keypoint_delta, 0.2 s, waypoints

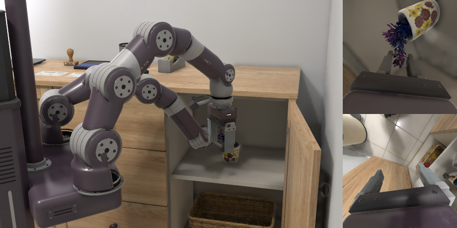R 143 513 1314, 0 100 0, -39 0 92, 94. L 168 632 1725, 39 26 89, -63 78 4, 39. Camera 1191, -1 30 95, 100 2 0

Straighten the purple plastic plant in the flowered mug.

R501500499500500502499499501 L500496498507489504506501496
